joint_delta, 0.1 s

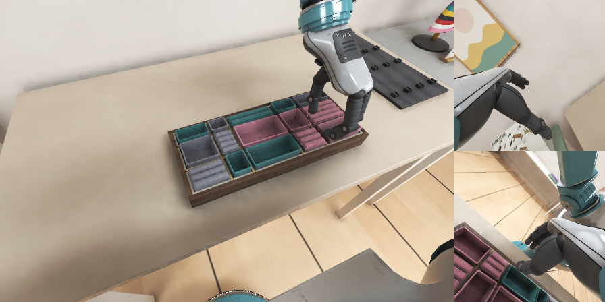R joints 144 51 -124 111 -40 105 51, 374 -279 137, -1 0 -100, -100 -3 1, 40, tips 15 19 124, 21 74 125, 4 74 125. L joints 30 109 35 133 82 -66 59, 460 302 376, 57 0 -82, -82 1 -57, 96, tips 15 12 123, 21 -106 124, 4 -106 125. Torso joints 171. Base. Head -22 54. Camera 198 -27 393, 55 -22 -81, -37 -93 0

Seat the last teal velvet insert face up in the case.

done
